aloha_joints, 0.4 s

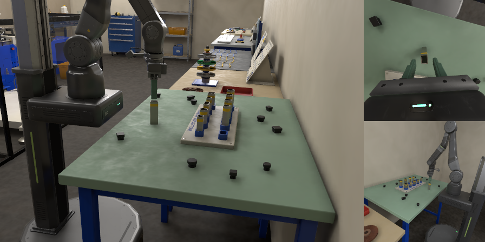R joints -3 25 122 0 33 -13, 354 -51 117, 0 0 -100, -29 96 0, 44. Torso joints 497. Base. Camera 664 -1194 431, -16 93 -33, 98 18 3
[-0.052, 0.430, 2.129, -0.007, 0.582, -0.232, 0.40, 0.497, 0.000, 0.000, 0.000]

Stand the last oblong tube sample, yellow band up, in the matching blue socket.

[-0.051, 0.513, 2.144, -0.008, 0.484, -0.231, 0.40, 0.497, 0.000, 0.000, 0.000]
